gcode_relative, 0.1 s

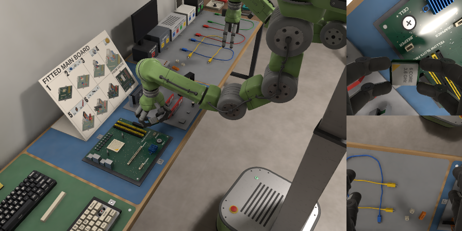R 479 -236 184, 0 0 -100, -34 94 0, 126, tips 18 -74 147, 18 74 147, -18 74 147, -18 -74 147. L 474 337 66, 0 -1 -100, 43 90 0, 34, tips 18 26 130, 18 -24 131, -18 -24 131, -18 25 131. Base. Camera -147 958 930, 46 -56 -69, -78 -63 -2

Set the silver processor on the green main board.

T1 G91 G1 X0.1 Y0.3 Z0.0
T2 G91 G1 X8.5 Y20.7 Z1.4 A0.0 B0.1 C-6.0 S18.7
